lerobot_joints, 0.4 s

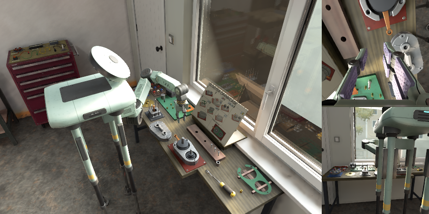R joints -52 108 68 129 63 94 25, 545 -103 182, 0 0 -100, -96 27 0, 32. Torso joints 590. Base. Camera -80 -1151 1209, 33 73 -60, 90 -44 -4
{"j1.pos": -52.1, "j2.pos": 108.0, "j3.pos": 68.5, "j4.pos": 129.0, "j5.pos": 62.7, "j6.pos": 94.2, "j7.pos": 24.6, "grip.pos": 26, "t1.pos": 590.2, "forward.pos": 0.0, "left.pos": 0.0, "turn_left.pos": 0.0}

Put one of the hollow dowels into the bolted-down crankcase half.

{"j1.pos": -72.9, "j2.pos": 106.5, "j3.pos": 66.4, "j4.pos": 131.7, "j5.pos": 62.1, "j6.pos": 95.6, "j7.pos": 13.2, "grip.pos": 26, "t1.pos": 590.2, "forward.pos": 0.0, "left.pos": 0.1, "turn_left.pos": 0.0}
